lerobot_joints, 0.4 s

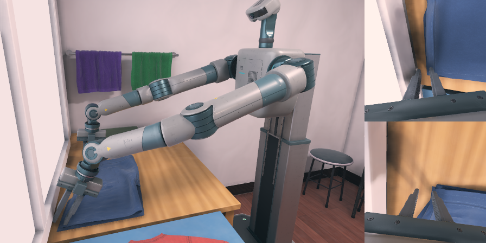R joints 73 1 -73 7 -109 68 -85, 843 -219 788, 12 0 -99, -99 0 -12, 39. L joints 72 12 -93 32 70 -45 -59, 916 208 793, 49 1 -87, -87 -1 -49, 24. Torso joints 743. Base. Camera 756 969 1335, -30 -91 -28, -95 30 3
{"right_j1.pos": 73.3, "right_j2.pos": 1.3, "right_j3.pos": -72.9, "right_j4.pos": 6.5, "right_j5.pos": -109.0, "right_j6.pos": 68.1, "right_j7.pos": -84.8, "right_grip.pos": 30, "left_j1.pos": 72.3, "left_j2.pos": 11.6, "left_j3.pos": -92.7, "left_j4.pos": 32.2, "left_j5.pos": 70.3, "left_j6.pos": -45.3, "left_j7.pos": -59.3, "left_grip.pos": 19, "t1.pos": 742.5, "forward.pos": 0.0, "left.pos": 0.0, "turn_left.pos": 0.0}

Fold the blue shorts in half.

{"right_j1.pos": 71.7, "right_j2.pos": 10.0, "right_j3.pos": -75.0, "right_j4.pos": 26.7, "right_j5.pos": -110.5, "right_j6.pos": 72.0, "right_j7.pos": -73.4, "right_grip.pos": 30, "left_j1.pos": 73.2, "left_j2.pos": 13.3, "left_j3.pos": -93.4, "left_j4.pos": 36.1, "left_j5.pos": 68.9, "left_j6.pos": -45.8, "left_j7.pos": -56.7, "left_grip.pos": 20, "t1.pos": 743.1, "forward.pos": 0.2, "left.pos": 0.0, "turn_left.pos": 0.0}
